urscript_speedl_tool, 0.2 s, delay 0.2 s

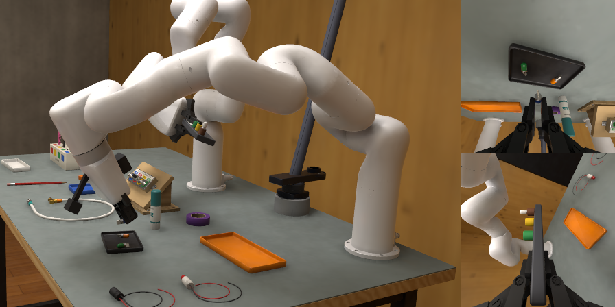R -79 200 1384, 67 25 -70, -36 93 -1, 13. L -214 374 1234, 40 87 29, -59 0 81, 9. Camera 454, 1 18 98, 100 -5 0

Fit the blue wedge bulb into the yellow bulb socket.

speedl(in_tool([0.000, 0.000, 0.000, 0.00, 0.00, 0.00]), a=5) # right
rq_move(255) # right
speedl(in_tool([0.000, 0.000, 0.000, 0.00, 0.00, 0.00]), a=5) # left
rq_move(255) # left
